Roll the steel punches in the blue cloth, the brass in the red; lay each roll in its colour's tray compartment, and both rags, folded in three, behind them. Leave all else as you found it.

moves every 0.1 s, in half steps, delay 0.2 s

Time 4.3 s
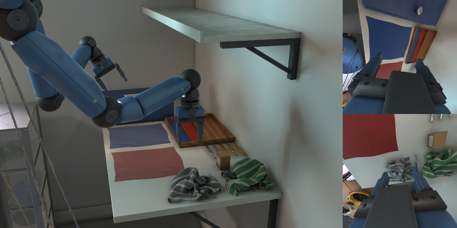C521 R516646546500600500598500521065e449598505 L436624655549587511585450519094e377616589

R498536499e500540500 L500536500e501540503
R500538500e500540500 L498538499e501540503
R500540500e500540500 L500538500e502540501
R500532500e502540501 L500532500e502540504
R500518500e502532501 L500520500e505532508
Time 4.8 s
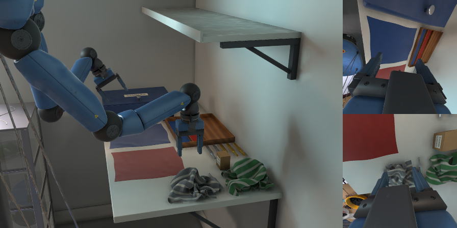C521 R516656546500600500598500521065e449610505 L436633655549587511585450519094e377627589

hold
hold
hold
hold
hold
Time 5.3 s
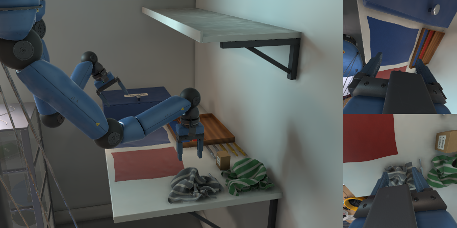C521 R516658546500600500598500521065e449614505 L436636655549587511585450519094e378631591

B501501500
B506506500
L500500500 B512512500
B518519500
B523524500
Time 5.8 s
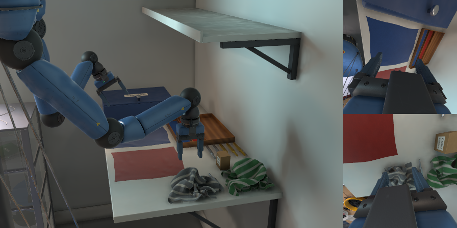C521 R517658548500600500598500521065e451614508 L438635657549586512584450518094e379631593

B527529500
B531532500
B533535500
B534536500
B534536501
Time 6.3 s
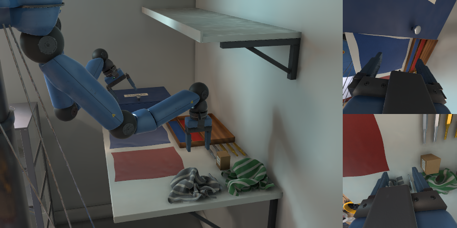C521 R528658569500600500598500521065e461614528 L448636678549587511585450519094e389631613

B534535501
B532533500
B529530500
B525526500
B520520500
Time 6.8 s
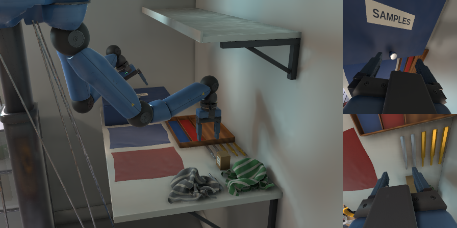C521 R541659595500600500598500522065e472614551 L461636704549587511585450519094e401631637

B515515500
L499496494500500500500 B509509500
hold
hold
L496496495
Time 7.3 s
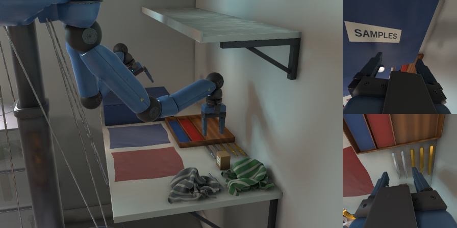C521 R544659602500600499598500522065e477614560 L465636711548587511585450519094e406631646

hold
hold
hold
hold
hold
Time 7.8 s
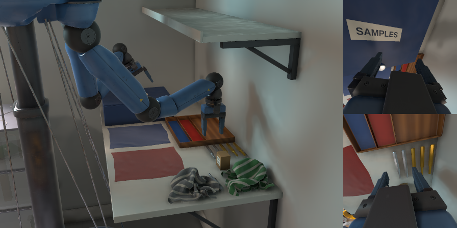C521 R544658601500600500598500522065e477614560 L465636710549587511585450519094e406631645

hold
R499508497500500500497
R501520498
R501528498
R501532498
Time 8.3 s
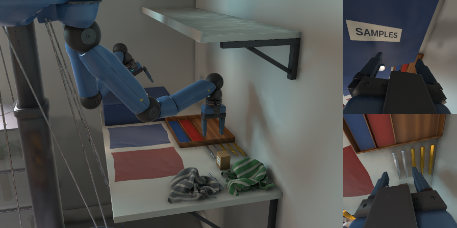C521 R544660601500600500598500522065e477614559 L464636710549587511585450519094e406631645

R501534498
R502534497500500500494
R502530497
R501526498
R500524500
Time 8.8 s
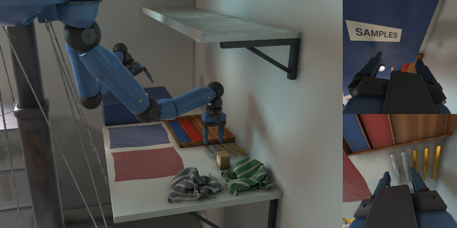C521 R545669601500600500598500522056e477614559 L464636710549587511585450519094e406631645

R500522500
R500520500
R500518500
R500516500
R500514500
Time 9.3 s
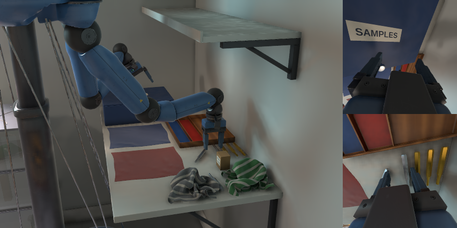C521 R545676601500600500598500522056e477614559 L464636710549587511585450519094e406631645

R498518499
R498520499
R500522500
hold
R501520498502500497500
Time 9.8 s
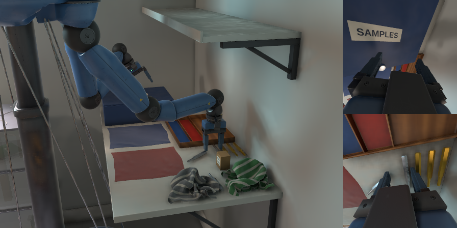C521 R545676601499600499598501522057e478613560 L464636710549587511585450519094e406631645

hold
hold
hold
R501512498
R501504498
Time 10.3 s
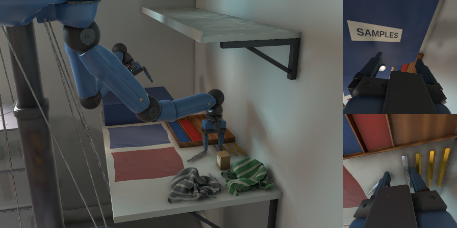C521 R545676601499600499598501522056e478613559 L464636710549587511585450519094e406631645

R501496498
R501490498502500497489
R503490499
R506494501501500498478
R512496503
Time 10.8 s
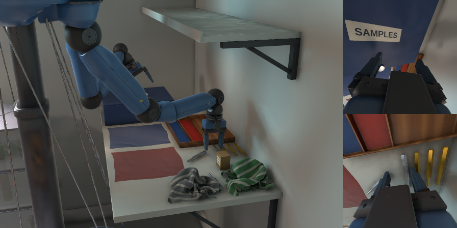C521 R545675600500600500598500521056e477614559 L465636710549587511585450519094e406631645

R517498503500500500472
R514500504
R512498503
hold
hold
